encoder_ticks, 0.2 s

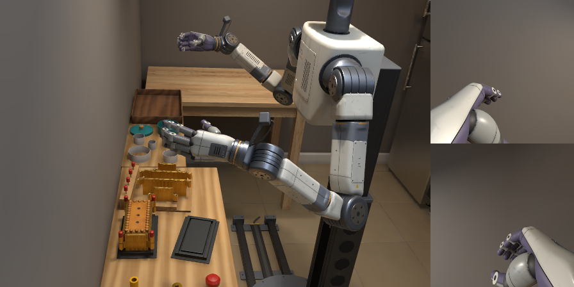R joints -8 34 41 113 103 -49 39, 485 -413 481, 49 87 6, 86 -50 10, 27, tips 15 26 125, 21 68 125, 4 68 125, -12 69 122, -27 71 109. L joints -1 24 28 123 80 -43 45, 518 317 473, 52 -85 3, -84 -52 -19, 96, tips 15 12 123, 21 -106 124, 4 -106 125, -13 -107 122, -28 -104 102. Torso joints 899. Base. Camera 570 1304 953, -11 -87 -47, -99 10 6
1961,2436,2515,3337,3216,1493,2489,27,15,26,125,21,68,125,4,68,125,-12,69,122,-27,71,109,2034,2319,2371,3443,2963,1554,2556,96,15,12,123,21,-106,124,4,-106,125,-13,-107,122,-28,-104,102,899,0,0,2048

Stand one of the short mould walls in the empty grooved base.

1961,2437,2512,3343,3211,1497,2495,28,15,26,125,21,69,125,4,69,125,-12,69,122,-27,71,109,2034,2320,2375,3438,2971,1553,2551,96,15,12,123,21,-106,124,4,-106,125,-13,-107,122,-28,-104,102,899,0,4,2048
